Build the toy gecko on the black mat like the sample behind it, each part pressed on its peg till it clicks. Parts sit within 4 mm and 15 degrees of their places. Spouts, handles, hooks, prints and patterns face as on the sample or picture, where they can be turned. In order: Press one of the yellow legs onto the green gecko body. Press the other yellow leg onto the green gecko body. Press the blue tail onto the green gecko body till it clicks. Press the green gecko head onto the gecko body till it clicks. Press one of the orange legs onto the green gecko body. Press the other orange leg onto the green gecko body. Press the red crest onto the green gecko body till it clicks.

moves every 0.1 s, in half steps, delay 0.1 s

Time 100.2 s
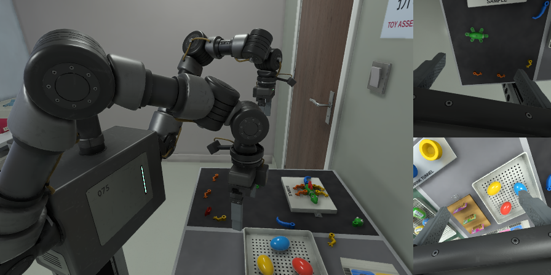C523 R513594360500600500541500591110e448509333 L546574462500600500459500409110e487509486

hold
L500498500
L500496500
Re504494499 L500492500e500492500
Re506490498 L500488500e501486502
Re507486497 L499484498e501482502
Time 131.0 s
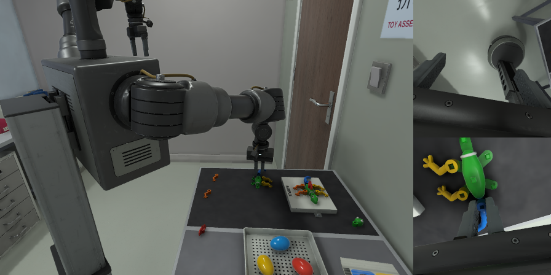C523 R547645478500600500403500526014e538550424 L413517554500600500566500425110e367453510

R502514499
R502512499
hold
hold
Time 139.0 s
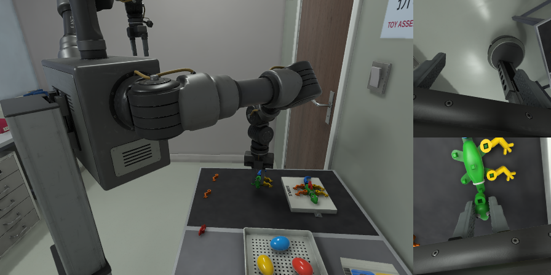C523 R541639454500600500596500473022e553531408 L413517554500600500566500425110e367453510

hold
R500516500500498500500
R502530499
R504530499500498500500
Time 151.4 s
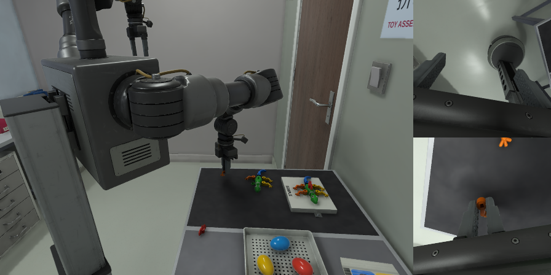C523 R513637474500600500540500408014e536537429 L413517554500600500566500425110e367453510

R603502456498584501500e552504435
R593502462500576500500
R566504472500556500500
R537506486500534500500
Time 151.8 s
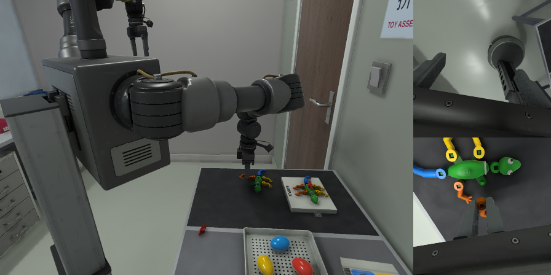C523 R534638466500600500482500402014e547539415 L413517554500600500566500425110e367453510

R517504493
R506500498499504498500
hold
hold
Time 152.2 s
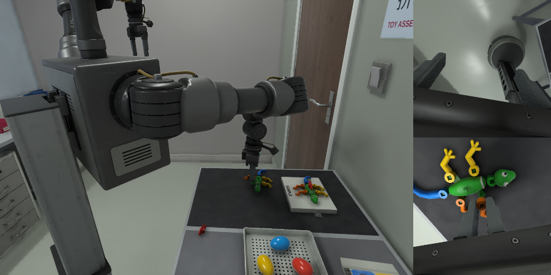C523 R537639464500600500472500404014e549540412 L413517554500600500566500425110e367453510

R498516501
R500530500
R500528500
R500516500
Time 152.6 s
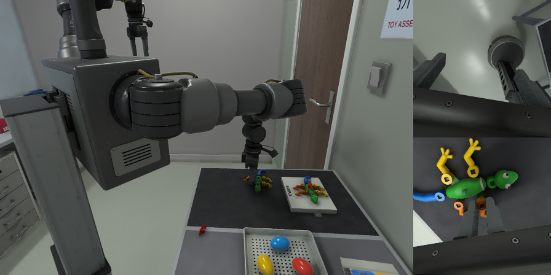C523 R537643464500600500472500404014e548542413 L413517554500600500566500425110e367453510

R499510498
R499506496
R501506497
R502508499
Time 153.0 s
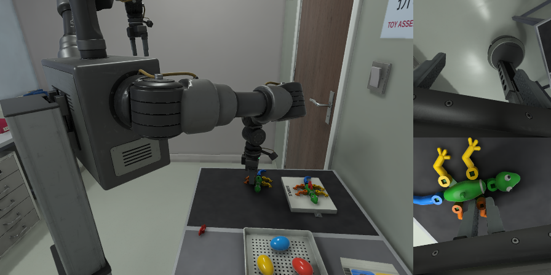C523 R537645464500600500472500404014e548544413 L413517554500600500566500425110e367453510

R501512502
R501514502
R498512501
hold
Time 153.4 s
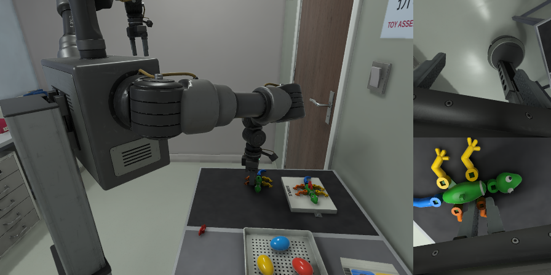C523 R537646464500600500472500404014e548545413 L413517553500600500566500425110e367453510

hold
hold
R500506500
R499500498501498502510
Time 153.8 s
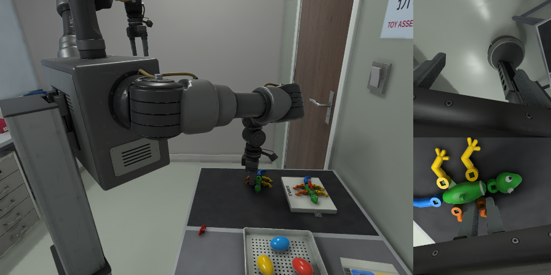C523 R537646464501600500472500404014e548545413 L413517553500600500566500425110e367453510

R499500498501498502506
R500498500500500500500
hold
R500496500
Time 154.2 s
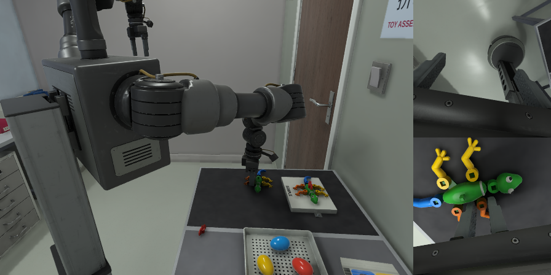C523 R537646464500600500472500404020e548545413 L413517554500600500566500425110e367453510

R500484500
R499468498500498500500
R494464490500492500500
R484468476500484500505
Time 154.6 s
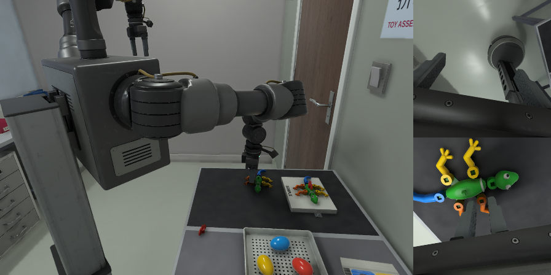C523 R537641464500600500474500404020e549543413 L413517554500600500566500425110e367453510

R467476453500468500500
R454484430500452500500e523476465
R443494415500440500500e522478463
R439498408498436501500e517490468
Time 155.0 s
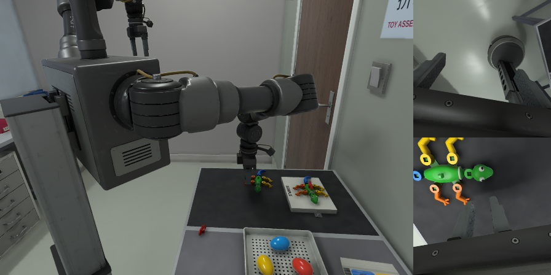C523 R529637453501600500501500400025e553538407 L413517554500600500566500425110e367453510

R436500407498434501500e516500468
R436502407498434501500e513504473
R435502405499434503500e507506480
R436502407501434502500e504508488
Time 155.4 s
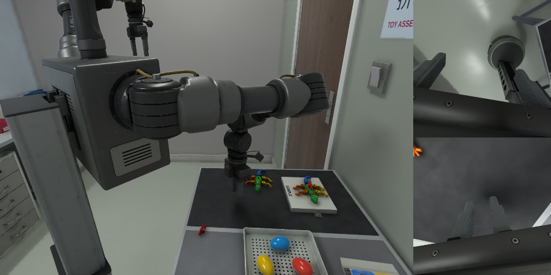C523 R516637433500600500547500412025e556537400 L413517554500600500566500425110e367453510

R440500412500438500500e501514497
R446500420498444501500e496520506
R461500442498458501500
R476502466500476500500
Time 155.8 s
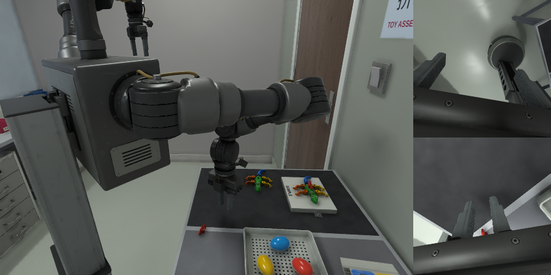C523 R504637415500600500580500440025e556540399 L413517554500600500566500425110e367453510

R490500487500490500500
hold
R500500500
R500500500
B499500500
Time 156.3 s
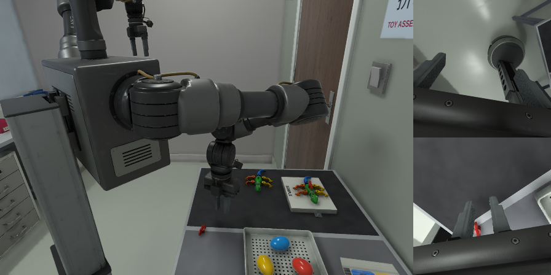C523 R502637412500600500584500446025e556541400 L413517554500600500566500425110e367453510

B490500501
B476500503
B462500505
B456500506
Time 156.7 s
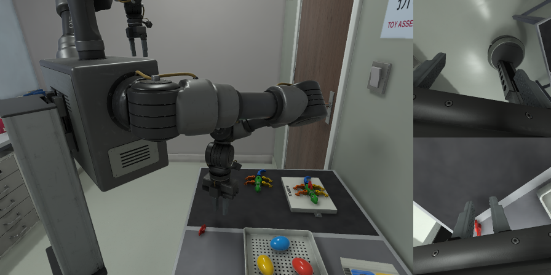C523 R500638410499600500585500447025e552541397 L411518552499600499566500425110e363453507

B458500505
B469500504
B485500502
hold
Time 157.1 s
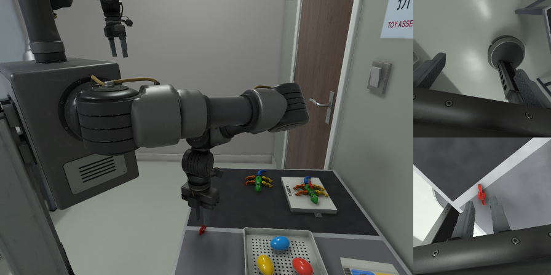C523 R484636398501600501585500448025e539541388 L391516537501600501567500426110e348453494

hold
hold
hold
hold
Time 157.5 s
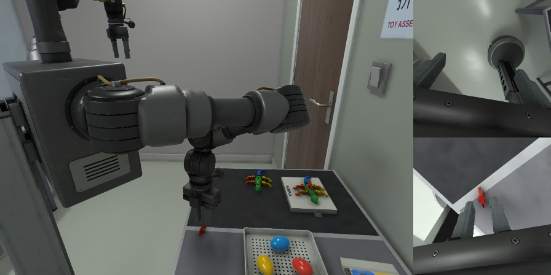C523 R486638400499600500585500448025e539541388 L395518540500600499567500426110e348453494

hold
hold
hold
hold
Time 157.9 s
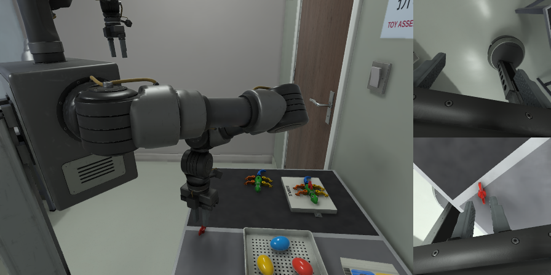C523 R484637398500600500585500448025e539541387 L393517538500600500567500426110e348453494

hold
R497514497
R499528498500502500500
R500538500
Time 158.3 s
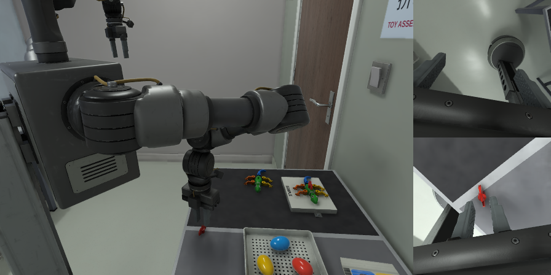C523 R485638399500600500585500448025e539543387 L393517539500600500567500426110e348453494

R503538501
R503530501
R500518500500500500475
R497510499
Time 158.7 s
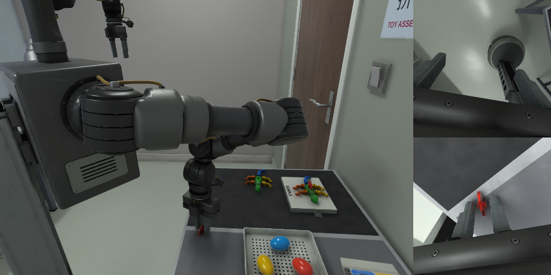C523 R485646399500600500585500447025e539549385 L394517539500600500567500426110e348453494

hold
hold
hold
hold
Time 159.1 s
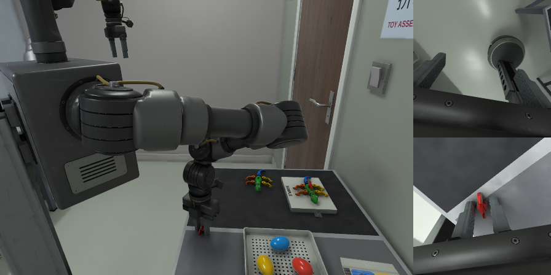C523 R485647399500600500585500447024e539551385 L393517538500600500567500426110e348453494

hold
hold
R500498500
R500486500
R503474501
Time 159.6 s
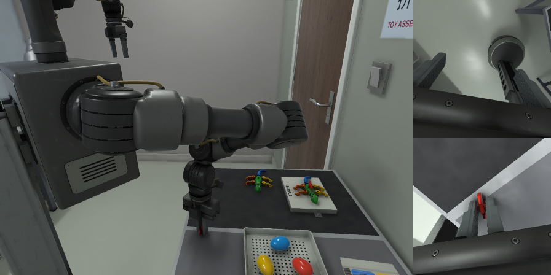C523 R485647399500600500585500447014e539550385 L393517538500600500567500426110e348453494

R508464510
R519462521500498500500
R538470543500494500500
R558482566500490500500e507458491
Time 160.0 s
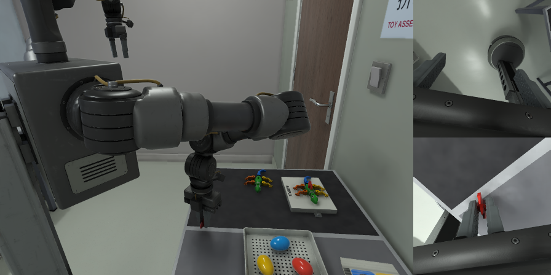C523 R487640401500600500585500447014e540544385 L393517539500600500567500426110e348453494

R570490580500490500500
R576496586502490499500
R580500589502488499500
R578500590500488500500
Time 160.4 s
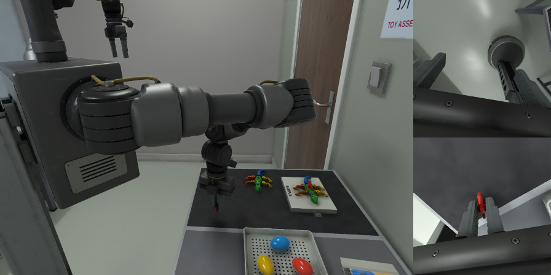C523 R501637417500600500589500454014e541537384 L393517538500600500567500426110e348453494

R578500590500488500500
R577498588502488499500e483488539
R577498588501488497500e476490548
R577498588501490497500e470494555
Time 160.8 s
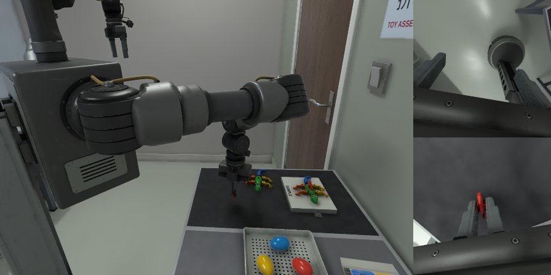C523 R517638436499600500592501462014e538535389 L393517538500600500567500426110e348453494

R579500587502490499500
R579500587502488499500
R573502583499488498500
R566502575499490498500
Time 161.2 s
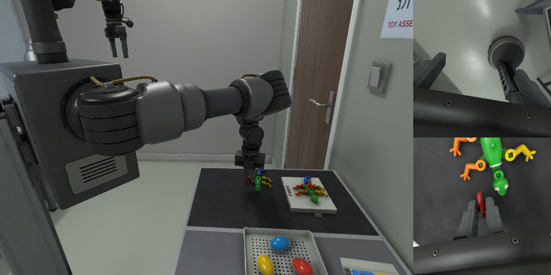C523 R534637455499600500595501470014e531535402 L393517539500600500567500426110e348453494

R547500555501494497500
R528500532501496497500
R513500512e476522520
hold
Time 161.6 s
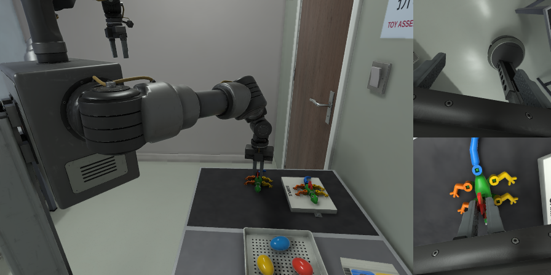C523 R544637467500600500597500475014e518541415 L393517539500600500567500426110e348453494

R501502497
hold
hold
R499506503
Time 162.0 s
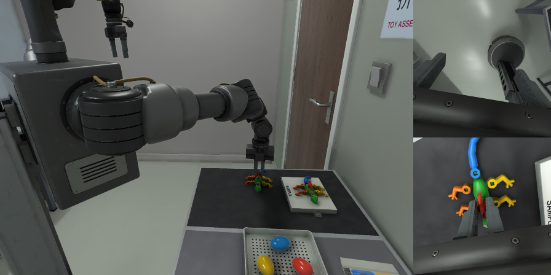C523 R545637467500600500597500475014e517543416 L394517538500600500567500426110e348453494

R499510503500498500500
R498514501
R500512500
R502510499
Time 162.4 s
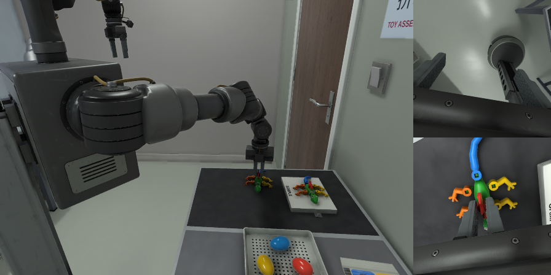C523 R544639468500600500597500476014e516544417 L393517539500600500567500426110e348453494

R504506499
R500508500
R498508501
R498512501
